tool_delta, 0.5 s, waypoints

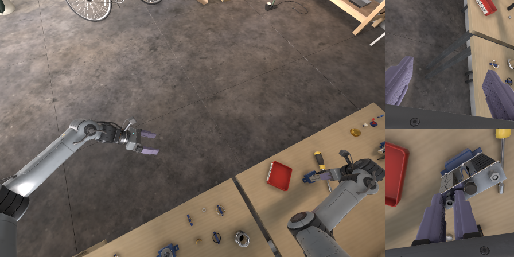R 666 821 96, -1 100 0, 100 1 7, 16. L -183 711 236, 80 59 0, 28 -38 -88, 94. Base. Camera 972, 0 92 40, 100 0 0

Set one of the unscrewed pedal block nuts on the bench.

R500501500499500625500 L500500500 B500500500
